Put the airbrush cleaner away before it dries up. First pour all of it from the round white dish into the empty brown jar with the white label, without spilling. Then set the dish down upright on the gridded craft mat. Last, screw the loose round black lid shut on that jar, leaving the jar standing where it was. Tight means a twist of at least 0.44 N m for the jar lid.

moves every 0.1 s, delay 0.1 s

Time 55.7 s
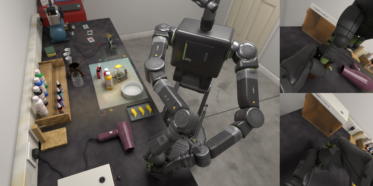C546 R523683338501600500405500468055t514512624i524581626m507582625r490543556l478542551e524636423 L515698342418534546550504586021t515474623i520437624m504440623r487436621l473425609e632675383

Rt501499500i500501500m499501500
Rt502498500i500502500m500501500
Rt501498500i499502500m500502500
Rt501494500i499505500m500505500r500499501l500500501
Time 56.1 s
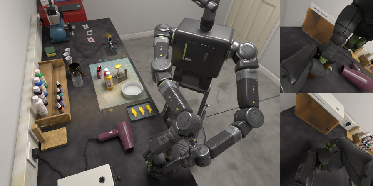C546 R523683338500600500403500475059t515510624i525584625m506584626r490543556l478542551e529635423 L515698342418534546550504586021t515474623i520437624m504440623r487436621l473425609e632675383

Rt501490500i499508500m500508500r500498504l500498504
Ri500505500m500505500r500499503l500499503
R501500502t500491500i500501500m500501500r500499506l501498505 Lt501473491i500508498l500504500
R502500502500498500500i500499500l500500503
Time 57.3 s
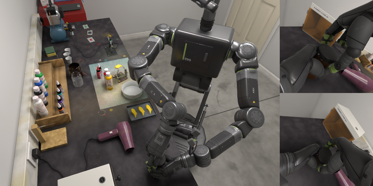C546 R523684339500600501456500410071t515503624i524590626m506590626r490541566l479540559e497638433 L515698342418534546550503586020t515473623i520436623m504440623r488436621l472425609e632675383

R500498501500452499500
R500499501499454499500e492505505
R500500501499457499500
R501500501500459500500
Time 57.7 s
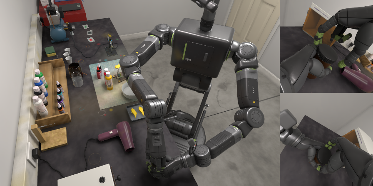C546 R522683338499600500522500402073t515504624i522593625m506590626r490540566l478539560e493640436 L515698342418534546550504587020t515473623i520436623m504440623r488436621l472425609e632675383

R503501502501464500500i502494500
R501502502501468500500
R501502502501470500500i501493500
R501502503501480500500i501494501
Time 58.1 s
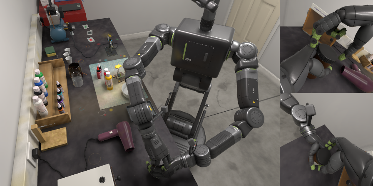C546 R523683338500600499567499426071t515504624i524591625m506589625r490540566l478539560e503640430 L515698342418534546550504587020t515473623i520436623m504440623r488436621l472425609e632675383

R503502504501491500500m501501500
hold
Rt500502500i500498500m501499500
R501501503t500508500i499493500m501493500
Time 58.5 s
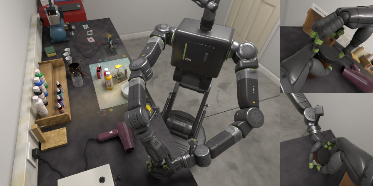C546 R523683338500600499576499435068t515504624i524586626m505588625r490540566l478539560e506639429 L515698342418533546550504587020t515473623i520436623m504440623r488436621l472425609e632675383

R502501503502500500500t500513500i499489499m501488500
Rt500512500i499501500m501488501
Rt500503500i500499500m500499500
Rt501517498i499493499m500494498r500500498l501500498
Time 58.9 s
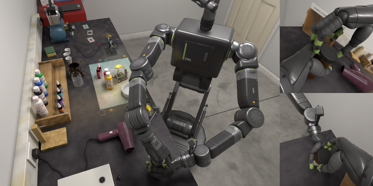C546 R523683338500600499576500435058t515510624i524583626m506582626r490540566l478539560e507639429 L515698342418534546550504587020t515473623i520436623m504440623r488436621l472425609e632675383

Rt502531494i499484498m500487496r500500497
Rt503536492i499482498m500483496l501501497
R500500502r500500497
R500500502500508500500t503536491i498480497m500480495r500500497l501500497 Lt500475493i501508499r500504498l501505499
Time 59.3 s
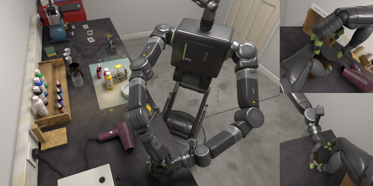C546 R523683338500600500576500435055t515512624i524582625m506583625r490540563l479539557e507639429 L515698342418534546550504587020t515473623i520436623m504440623r488436621l472425609e632675383

R500501502500517500500l500500498
R499501502500528500500r500500497l500500498
R499501502500536500500t505537491l500500498e471500516
R500501502500541500500
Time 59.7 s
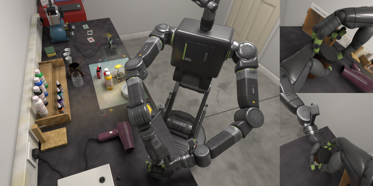C546 R523683338500600500554500416055t514512624i524581625m506582625r490540560l479540554e496641435 L515698342418534546550503586021t515473623i522435624m504440623r488436621l473425609e632675383

R500501502500542500500r500501497l500501498
R500501501500543500500
R500501501500546500500
R500501501501547500500
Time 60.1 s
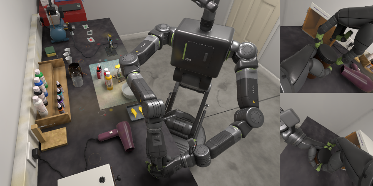C546 R523683339500600500496500400055t515512624i524581625m506582625r490541557l479541552e494637436 L515698342418534546550504586021t514474623i522436624m504440623r488436621l473425609e632675383

R500501501500547500500r499501499l500501499
R500501501500548501500 Lt503474493r500503499l501506500
R500501501500547501500
R500500501500544501500r500502499
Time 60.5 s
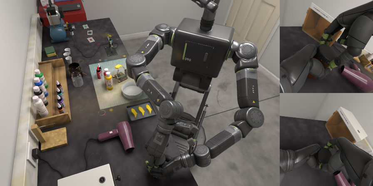C546 R523683338501600500434500425055t515512624i524581625m506582625r490541556l478542551e507636428 L515698342418534546550504586021t514474623i522436624m504440623r488436621l473425609e632675383

R500500502500535501500
R499500502500527501500
R499500502500523501500
R499500502500518501500t502523497i498488499m500488498
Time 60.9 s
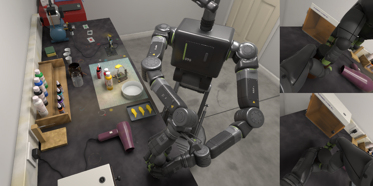C546 R523684338501600500407501463055t515512624i524581625m506582625r490543556l478542551e524635423 L515698342418534546550504586021t515474623i522436624m504440623r488436621l473425609e632675383

R499500502500510501500t501504500i500498500m500498500
R499500502t502499500i500501500m500501500
Rt502499500i500502500
Rt502498500i499502500m500501500
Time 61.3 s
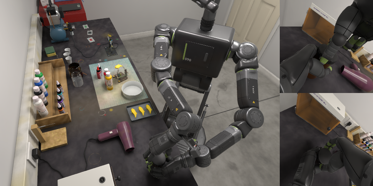C546 R523684338501600501403501474057t513511624i525582626m507584625r490543556l478542551e529635423 L515698342418534546550504586021t515474623i522436624m504440623r488436621l473425609e632675383

Rt502497500i499502500m500502500
Rt502491500i499507500m499507500r500498502l500499502
Rt503490500i499508500m499508500r500499504l500499503
Ri500505500m500504500r500498507l501497504
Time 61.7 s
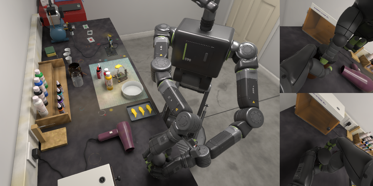C546 R523684338500600500403501475066t513508624i524588626m506589625r490542557l478541552e529635423 L515698342418533546550504586021t516474623i522436624m504440623r488436621l473425609e632675383

Rt503492500i500500499m500499500r500499506l501499505
R502500502500495500500i500498500r500500504
R502500502500484500500t503494500r500500502l500500503
R500500502499474500500t503497500r500500502e455501508
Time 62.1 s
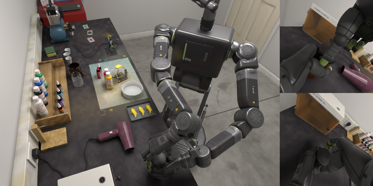C546 R523684338500600501405501469074t515500624i524590625m506590625r490541563l479540557e523636423 L516698342418533546550504586021t516474623i522436624m504440623r488436621l473425609e632675383

R499499502499467500500t502500500l500500502
R499498502500461500500t499503500r500500502
R500498502500457500500t498505500
R500498501500455499500e463504517
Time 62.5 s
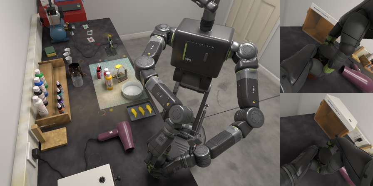C546 R523684338499600500432500426074t517501624i524589626m506589625r490541566l478539559e503637430 L515698342418534546550503586021t516474623i522436624m504440623r488436621l473425609e632675383

R500499501500455499500r500499500
R499498501500455499500
R499499501500456499500
R500498501499457499500
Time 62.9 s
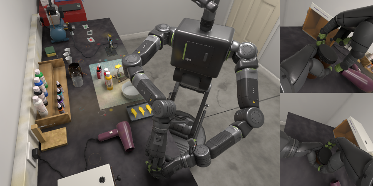C546 R523684339499600501492501400071t515504624i523590626m506589625r490540566l478539559e493639436 L515698342418534546550503586021t516474623i522436624m504440623r488436621l473425609e632675383

R501500501499463499500
R501501501500478499500i501496500
Ri502495500
R501502502501499500500i502494500
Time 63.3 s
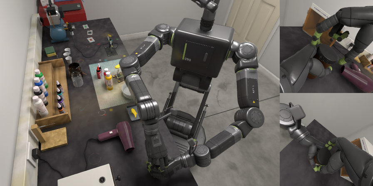C546 R523683338500600499533499406073t515504624i523593625m506589625r490540566l478539559e493642436 L515698342418534546550504587021t516474623i522436624m504440623r488436621l473425609e632675383

Rt500504500i501494501m500496500
Rt500510500i500489501m500491500
Rt500512500i500486501m500488500
R500502503t500511500i500487500m500488500
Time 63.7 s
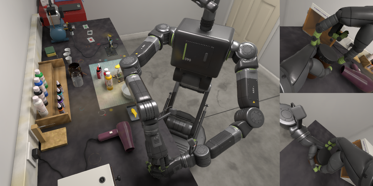C546 R523683338500600498533498406064t515508624i524591625m506584625r490540566l478539559e493642436 L515698342418534546550504587021t516474623i522436624m504440623r488436621l473425609e632675383

Rt500498500m501500500
Ri500488500m500501499
Ri499487500
Rt501509500i499498500m500494499
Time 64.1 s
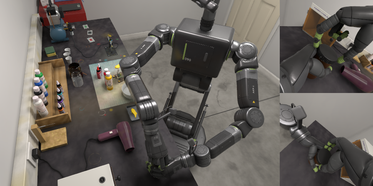C546 R523683338501600498533498406060t515507624i524582625m506583625r490540566l478539559e493642436 L515698342418534546550504587021t516474623i522436624m504440623r488436621l473425609e632675383

Rt502524498i499492500m500487498r500501498l501500498
Rt503536493i499486498m500482496r500500497
R500502502501503500500t503536492i499483497m500481495l501500497
R500502502502512500500t502536492i498480497m500478495r500500497e500494500
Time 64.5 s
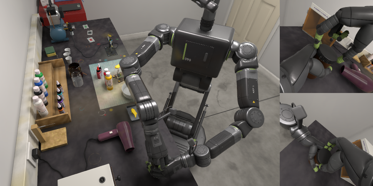C546 R523683338500600499533499406056t515511625i524582625m506582625r490540564l479540558e493642436 L515698342418534546550504587021t516474623i522436624m504440623r488436621l473425609e632675383

R500502502502520501500t503535492r500500497l501500498
R500502502501524501500m499478494l500500498
R499503502501525500500t507536492i498482497r500500497l500500498
R498502501501525500500
